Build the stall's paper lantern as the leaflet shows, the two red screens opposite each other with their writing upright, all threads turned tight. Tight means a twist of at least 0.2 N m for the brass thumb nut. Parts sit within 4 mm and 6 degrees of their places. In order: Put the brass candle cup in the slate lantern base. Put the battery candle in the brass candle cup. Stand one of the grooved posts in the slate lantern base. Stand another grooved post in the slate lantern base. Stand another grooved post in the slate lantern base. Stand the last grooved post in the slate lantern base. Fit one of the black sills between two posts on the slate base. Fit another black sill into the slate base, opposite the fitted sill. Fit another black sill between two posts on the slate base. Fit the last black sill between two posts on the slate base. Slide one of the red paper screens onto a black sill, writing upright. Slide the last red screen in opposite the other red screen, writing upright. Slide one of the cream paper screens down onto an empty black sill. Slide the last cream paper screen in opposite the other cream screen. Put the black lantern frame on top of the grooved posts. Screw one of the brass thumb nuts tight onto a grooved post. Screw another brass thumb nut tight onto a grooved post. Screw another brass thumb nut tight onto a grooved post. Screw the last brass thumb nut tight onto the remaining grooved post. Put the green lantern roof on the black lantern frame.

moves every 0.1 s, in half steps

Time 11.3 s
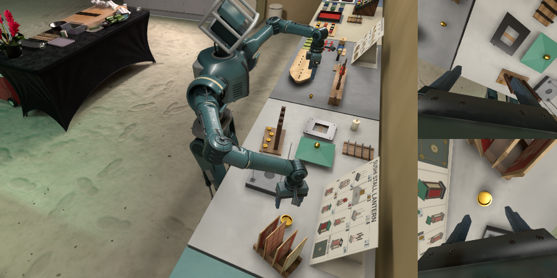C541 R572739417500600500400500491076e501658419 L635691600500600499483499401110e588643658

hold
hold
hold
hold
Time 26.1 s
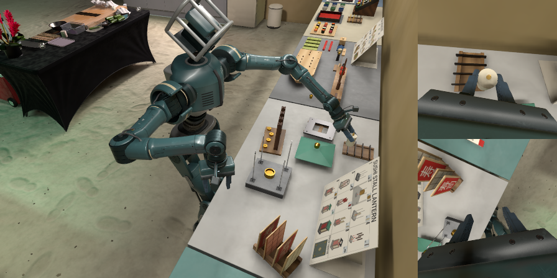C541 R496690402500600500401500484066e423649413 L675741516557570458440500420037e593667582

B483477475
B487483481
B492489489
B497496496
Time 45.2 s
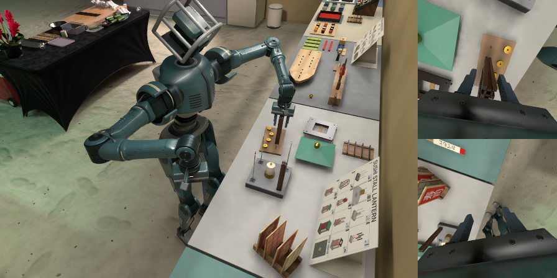C541 R478690398500600500400500490066e406648414 L587734541500600500405500531047e577654611

hold
L500500500500500498460
L500500500500500498460
L500500500500500500460
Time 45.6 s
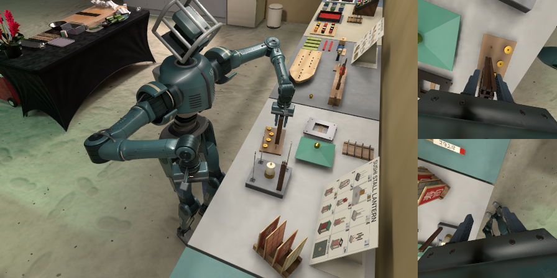C541 R478690398500600500400500490066e406648414 L586734541501600500405501531030e577654611

L500500500500500502466
hold
hold
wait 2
L500474500
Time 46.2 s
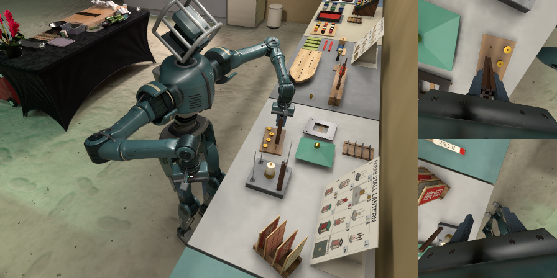C541 R478690398500600500400500490066e406648414 L586734541500600500405500531021e577654611

L499448496e495482503
L495436473
L490436443500502498500
L485434418500504500500
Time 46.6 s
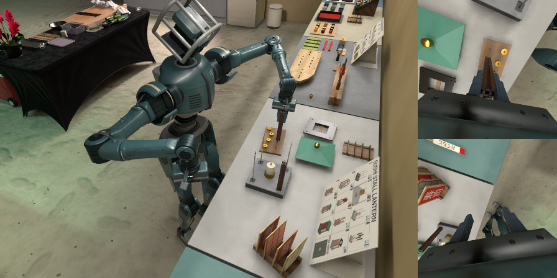C541 R478690398500600500400500490066e406648414 L585722535501600500405501532021e578649608

L481430405500504500500
L473430402500504500500e523452407
L467430402500504500500e515450405
L463432406500504500500e507454406
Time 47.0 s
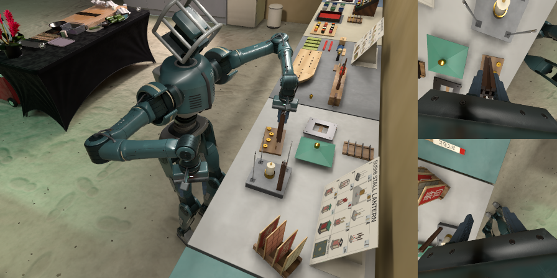C541 R478690398500600500400500490066e406648414 L580708515501600500406501534021e583640589

L456432406500504500500e501458407
L450434409500504500500e494460409
L443432410500504500500e486458410
L438434415500504500500e480460413
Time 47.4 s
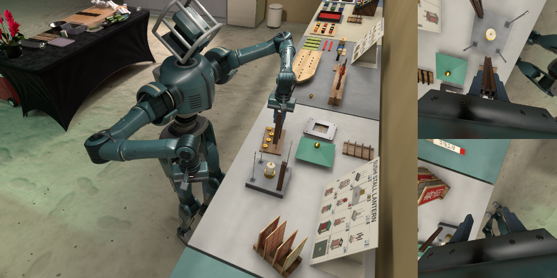C541 R478690398500600500400500490066e406648414 L570693495501600501407500537021e582631569

L434436419498504500500e473462416
L429438422498504500500e467464417
L426440427500504500500e460466419
L427442432500504500500e457468425
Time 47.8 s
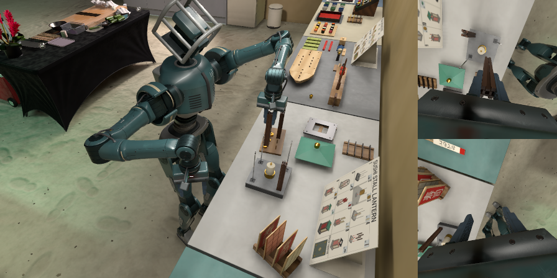C541 R478690398500600500400500490066e406648414 L555680478501600500408501540021e575623550

L432450441500504500500e457474433
L451482458e472490454
L470512476e487502473
L490518490
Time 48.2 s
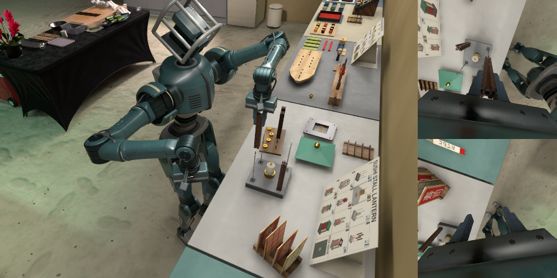C541 R478690398500600500400500490066e406648414 L544675469501600501409501541021e568620539

L498508498
hold
hold
L498510500500502500500
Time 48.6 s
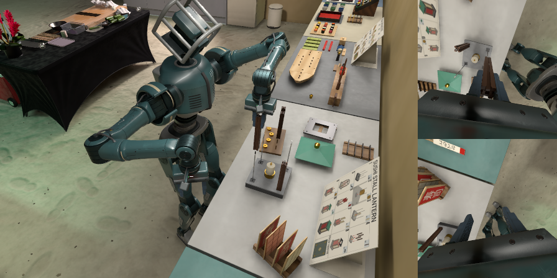C541 R478690398500600500400500490066e406648414 L544676468501600500409501541021e568620539

L496520497500504500500
L496522497
L498518498
L500514500
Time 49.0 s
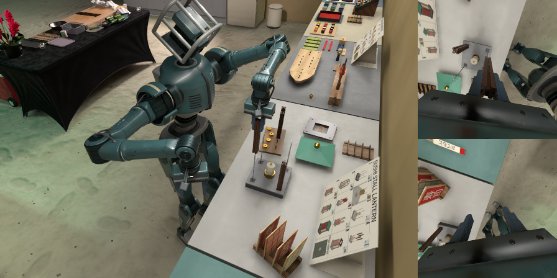C541 R478690398500600500400500490066e406648414 L543680468501600500410501543021e569622538

L502512500
L502508500
L500504500
hold
hold
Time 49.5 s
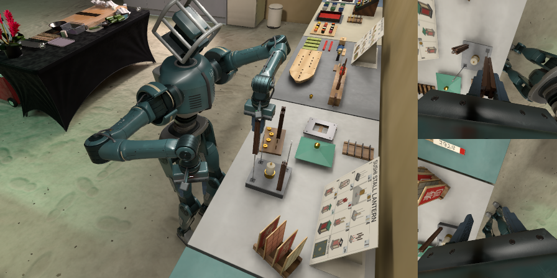C541 R478690398500600500400500490066e406648414 L543682468501600500410501543021e569623538

L500524502498500502500
L502548502
L502568500e511526496
L500576498e508526491
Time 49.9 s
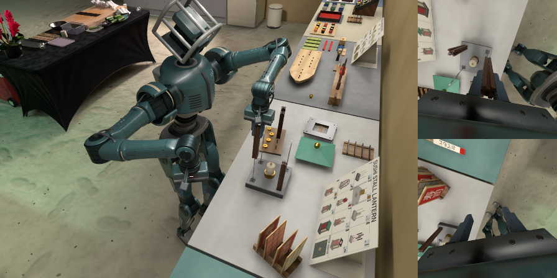C541 R478690398500600500400500490066e406648414 L543691468500600499410500543021e571627538

L500582498e508532489
L500584500e508536487
L500584500e508538487
L500584498e506540487
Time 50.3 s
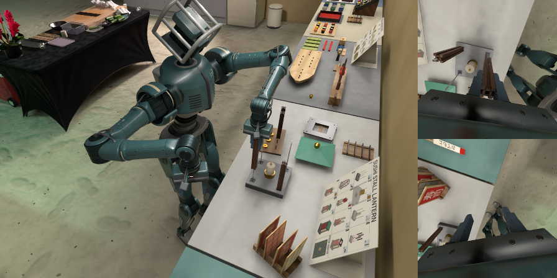C541 R478690398500600500400500490066e406648414 L543706468500600500410500543021e573634535

L502584498e505540487
L502578498
L502564498
L502548498
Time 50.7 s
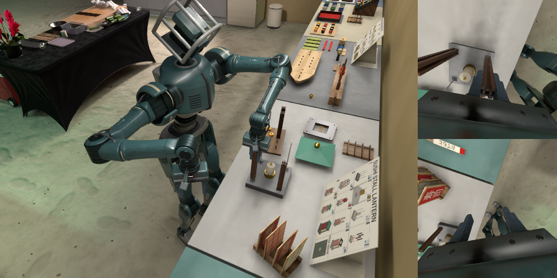C541 R478690398500600500400500490066e406648414 L543725468500600500410500543021e573643532

L502534498
L502524498
L502512498
hold
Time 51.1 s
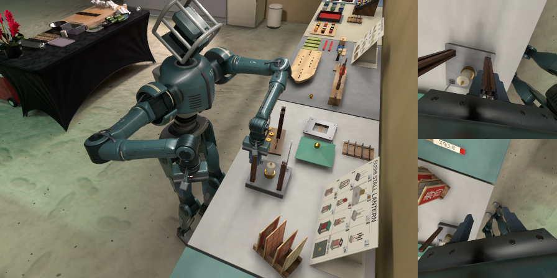C541 R478690398500600500400500490066e406648414 L543730468500600499410500543021e573646531

hold
hold
L503500496498500500516
hold
hold
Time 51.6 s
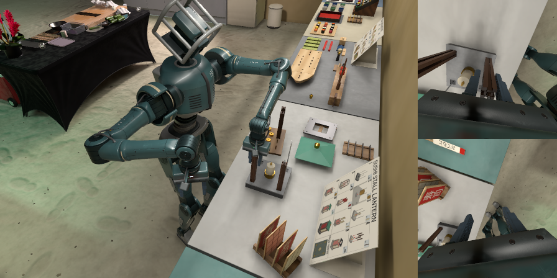C541 R478690398500600500400500490066e406649414 L543730468500600499410501543036e573646531

hold
L498496502
L500476502
L502454502e499470508
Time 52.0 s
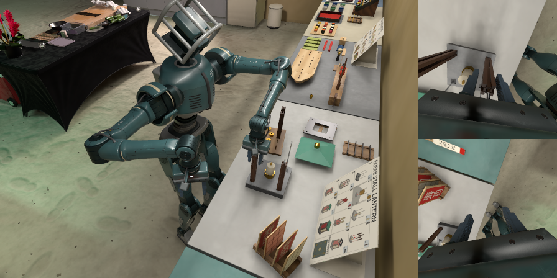C541 R478690398500600500400500490066e406649414 L543728468500600499410501543037e574645532

L504430509e502456521
L510418522502498500510e508452536
L529426554e522458567
L548448584500496500500e533468596
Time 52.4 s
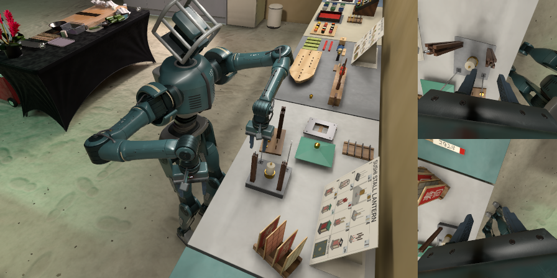C541 R478691398500600500400500490066e406649414 L548711476500600499409501542047e576635540

L557460600500496500500e536478614
L558468604502496500500e529486619
L558476606502496500500e520494622
L560486607502496500500e513504627
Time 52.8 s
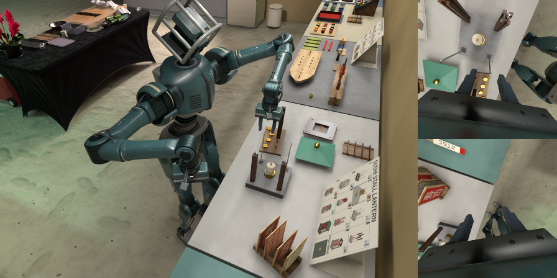C541 R478690398500600500400500490066e406649414 L560705498500600499408501539047e582632565

L562498607502496500500e505516625
L561506609502496500500e497524626
L560512607502494500500e488530620
L560520607e480542618
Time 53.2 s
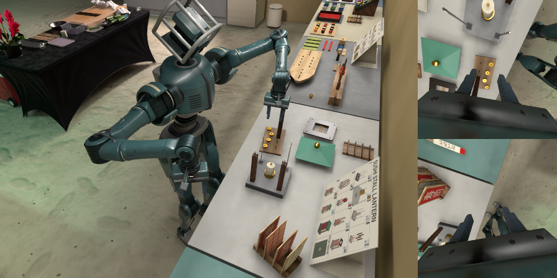C541 R478690398500600500400500490066e406648414 L571706518500600499407500536047e581637592

L560526605500496500500e471550615
L560530605502496500500e464552607
L557530600502496500500e458552594
L554532595502496500500e455548581
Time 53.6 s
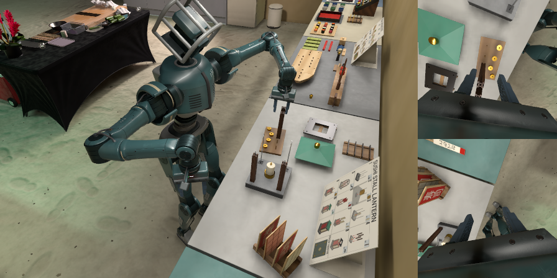C541 R478690398500600500400500490066e406648414 L585712543499600499406500533047e574648614

L545528577500496500500e461538558
L533522555
L517512530
hold
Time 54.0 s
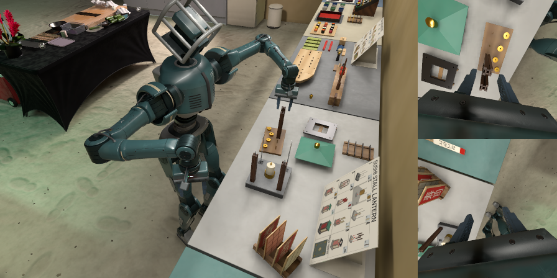C541 R478690398500600500400500490066e406648414 L591716553499600499405500532047e567654624

hold
hold
L500524500502498498500
L500548502
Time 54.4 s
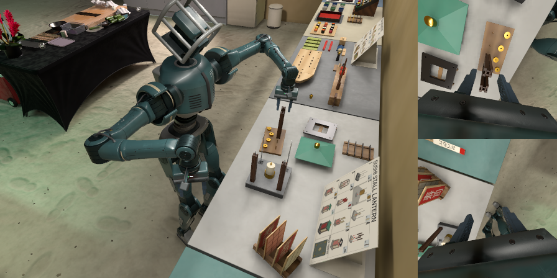C541 R478690398500600500400500490066e406648414 L590719553500600500405500531047e568654624

L500560502502498498500
L500558500
L500558500
L502554500e507514495
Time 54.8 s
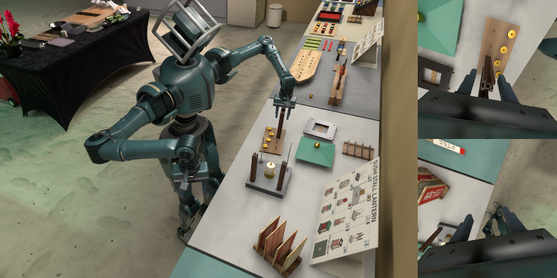C541 R478690398500600500400500490066e406648414 L590732553501600501405500531047e570655622

L500534500
hold
L500498498
L500498500498500500460
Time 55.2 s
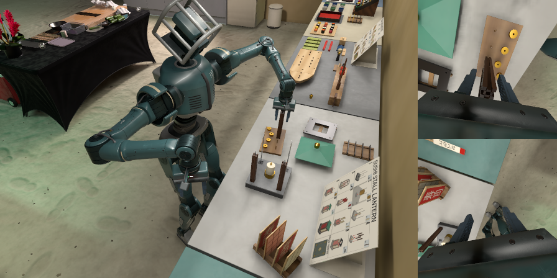C541 R478690398500600500400500490066e406649414 L590734553501600501405501531047e570657621

L500500500500500500460
L500500500500500500460
L500500500500500500462
hold
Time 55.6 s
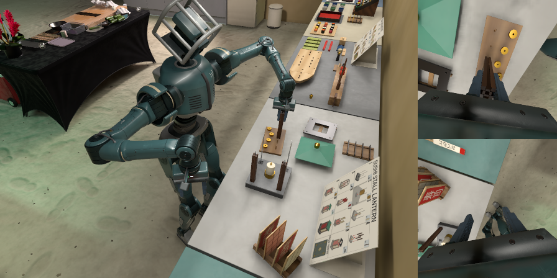C541 R478690398500600500400500490066e406649414 L590734553501600500405501531022e570657621

hold
hold
hold
hold
hold
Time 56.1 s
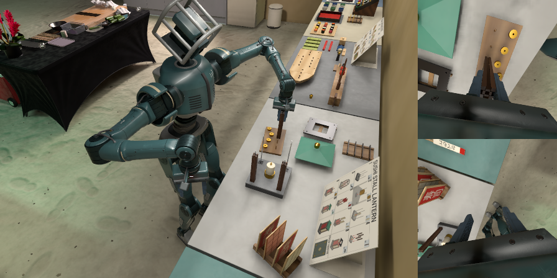C541 R478690398500600500400500490066e406649414 L590734553501600500405501531021e570657621

L500478500
L500452500
L500434500
L499424496
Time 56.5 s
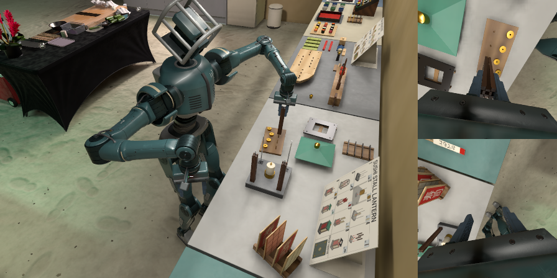C541 R478690398500600500400500490066e406649414 L591724553501600500405501531021e568656623

L498414469500502500500
L498408436502504500500
L496414410502506500500
L493424395500506500500
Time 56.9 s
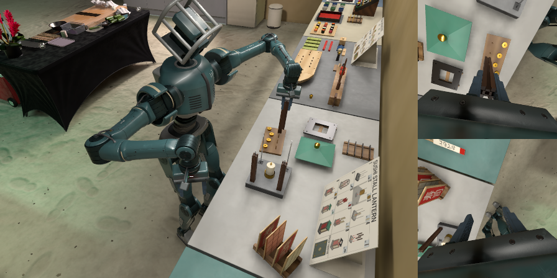C541 R478690398500600500400500490066e406649414 L590706538501600501406501533021e574649614

L492428391
L493430393498504502500
L494430391498506502500e523446396
L494430391500506500500e514446393
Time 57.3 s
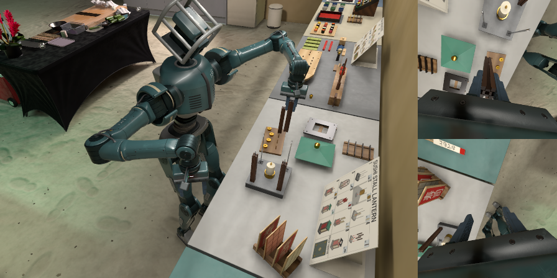C541 R478690398500600500400500490066e406649414 L589693518500600500407500536021e582639593

L494428389500506498500e504448391
L494430391498506500500
L493430395498506500500
L493442405498504500500
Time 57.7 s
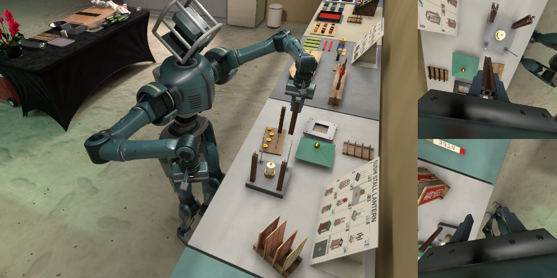C541 R478690398500600500400500490066e406649414 L587677495500600500408500540021e581629569

L497474430
L499508459498502500500
L501516484
hold
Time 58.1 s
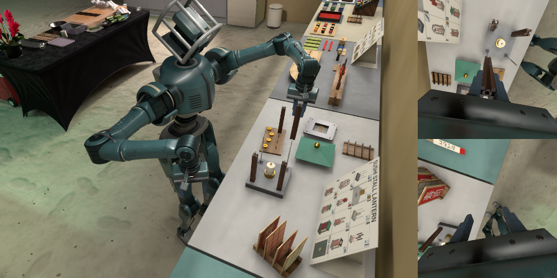C541 R478690398500600500400500490066e406649414 L587676484500600499409501542021e580628559

hold
L500500500
L500502500
L502512502
L501524504
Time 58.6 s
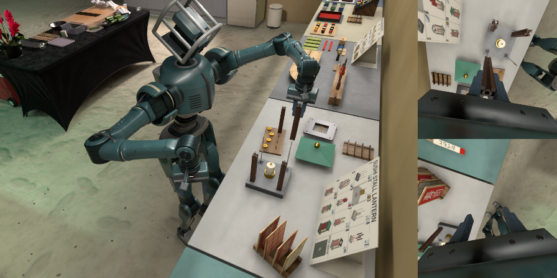C541 R478690398500600500400500490066e406649414 L587676484500600499409501542021e580629559

L501526504e503504505
L502520502
L500514500
L500516500
